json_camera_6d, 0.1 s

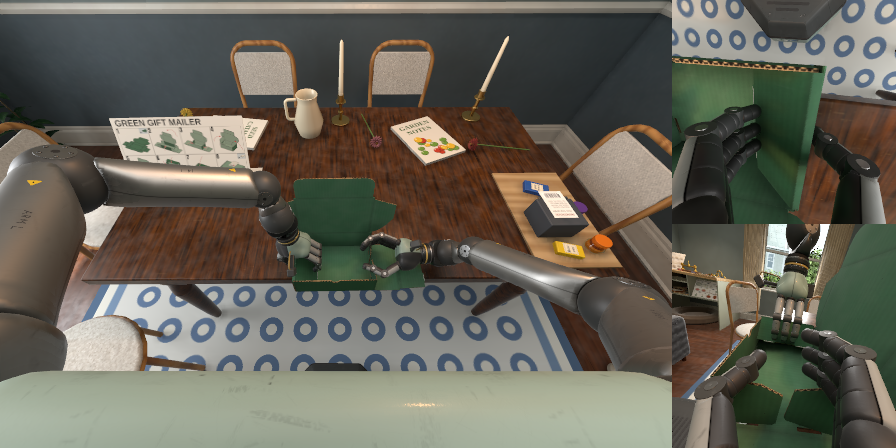R 90 91 726, -100 4 -2, -4 -94 35, 40, tips 0 -29 145, 23 28 146, 0 28 147, -23 28 147. L -96 114 760, 16 56 81, -99 9 13, 53, tips 0 36 145, 23 -34 146, 0 -35 146, -23 -34 146. Base. Head 0 55. Camera 1497, 0 -57 -82
{"right": {"position": [0.090, 0.091, 0.726], "rotation": [0.009, -0.346, -0.938, -0.043, -0.937, 0.346], "gripper": 0.040, "thumb": [0.000, -0.029, 0.145], "index": [0.023, 0.028, 0.146], "middle": [0.000, 0.028, 0.147], "ring": [-0.023, 0.028, 0.147]}, "left": {"position": [-0.096, 0.114, 0.760], "rotation": [0.001, 0.823, -0.569, -0.988, 0.090, 0.129], "gripper": 0.053, "thumb": [0.000, 0.036, 0.145], "index": [0.023, -0.034, 0.146], "middle": [0.000, -0.035, 0.146], "ring": [-0.023, -0.034, 0.146]}, "base": [0.000, 0.000, 0.000], "head": [0.001, 0.960]}

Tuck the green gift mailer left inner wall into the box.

{"right": {"position": [0.092, 0.098, 0.733], "rotation": [0.016, -0.336, -0.942, -0.038, -0.941, 0.335], "gripper": 0.045, "thumb": [0.000, -0.034, 0.145], "index": [0.023, 0.028, 0.146], "middle": [0.000, 0.028, 0.147], "ring": [-0.023, 0.028, 0.147]}, "left": {"position": [-0.098, 0.118, 0.766], "rotation": [0.000, 0.822, -0.569, -0.998, 0.040, 0.057], "gripper": 0.045, "thumb": [0.000, 0.030, 0.144], "index": [0.023, -0.031, 0.146], "middle": [0.000, -0.032, 0.146], "ring": [-0.023, -0.031, 0.146]}, "base": [0.000, 0.000, 0.000], "head": [0.002, 0.959]}
